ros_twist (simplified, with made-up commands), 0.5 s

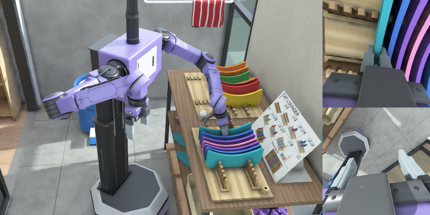R 326 -429 420, 1 0 -100, 0 -100 0, 94. L 545 101 105, 26 17 -95, 56 -83 0, 15. Base. Camera 839 -1285 1244, -35 73 -59, 89 46 4

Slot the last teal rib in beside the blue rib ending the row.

right_twist: {linear: {x: 0.000, y: 0.000, z: 0.000}, angular: {x: 0.00, y: 0.00, z: 0.00}}
right_gripper: {position: 0.094}
left_twist: {linear: {x: 0.000, y: 0.000, z: -0.013}, angular: {x: 0.00, y: 0.00, z: 0.00}}
left_gripper: {position: 0.006}
cmd_vel: {linear: {x: 0.000, y: 0.000}, angular: {z: 0.000}}
